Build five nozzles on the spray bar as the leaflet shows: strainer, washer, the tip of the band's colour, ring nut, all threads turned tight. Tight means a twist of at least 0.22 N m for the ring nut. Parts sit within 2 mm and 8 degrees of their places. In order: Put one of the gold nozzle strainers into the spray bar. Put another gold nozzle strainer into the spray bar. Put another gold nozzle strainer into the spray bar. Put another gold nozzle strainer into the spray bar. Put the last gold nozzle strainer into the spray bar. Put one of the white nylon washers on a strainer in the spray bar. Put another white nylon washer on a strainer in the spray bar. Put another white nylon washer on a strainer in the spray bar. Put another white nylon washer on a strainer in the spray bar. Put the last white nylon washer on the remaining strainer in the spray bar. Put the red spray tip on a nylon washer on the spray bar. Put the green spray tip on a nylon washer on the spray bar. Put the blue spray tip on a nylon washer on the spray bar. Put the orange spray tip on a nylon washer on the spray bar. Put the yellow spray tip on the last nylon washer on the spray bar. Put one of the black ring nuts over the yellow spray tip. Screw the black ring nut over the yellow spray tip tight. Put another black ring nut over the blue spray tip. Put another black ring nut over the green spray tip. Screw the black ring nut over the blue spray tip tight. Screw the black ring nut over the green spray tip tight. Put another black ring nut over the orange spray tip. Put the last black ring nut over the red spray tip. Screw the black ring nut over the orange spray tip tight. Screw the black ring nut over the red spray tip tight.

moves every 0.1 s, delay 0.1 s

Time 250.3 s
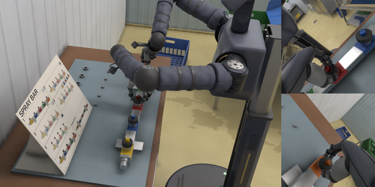C534 R519736658500600500477500597033t513521624i525568626m506570625r490543556l478541551e545656703 L510736587500600500407500536032t522477625i524430625m506430626r490457556l478458551e515672529

L502499500
Rt513530491i496482495
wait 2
Rt509522495i498487496m500489496 Lt492478494i500509498m501510497
R502497500500500500500t502506499i499496499m500497499 L502497501500500500500t496494499i500503499m500503499
R502493500500493500500t499499500i500501500m500501500 L502489500500490500500t500501500i500499500m500499500
R502487500500485500500t500498500i500502500m500502500 L502479497500479501500t499502500i499498500m500497500
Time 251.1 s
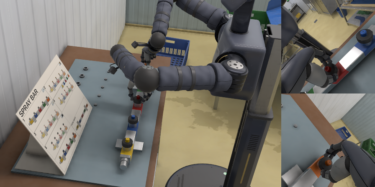C534 R519735658500600500475500597035t514519624i525569626m506570625r490543556l478541551e546656703 L510735587501600500406501533034t523479625i524430625m505429626r490457556l478458551e515672529

R504479499501478500500t500497500i500503500m500503500 L508474485500469501500t500503500i499497500m500497500e513487462
R506476499501474500500t500496500i500505500m500504500 L515475471500463500500t498508500i500492500m500492500r500501502l500501501e522489445
R509474497500472500500t501490500i499513500m500512500r500500503l501498503 L517477463500461500500t496514500i500485500m500486500r500503504l501503503e532493435
R511472497500472499500t501490500i499515500m500513500r500497506l500498505 L516478460500461500500t495512500r500502506l500502505e540495435
R512473498500473500500r500499504l500499504 L517478461500461499500t495507500m501493500r500501504e548497437
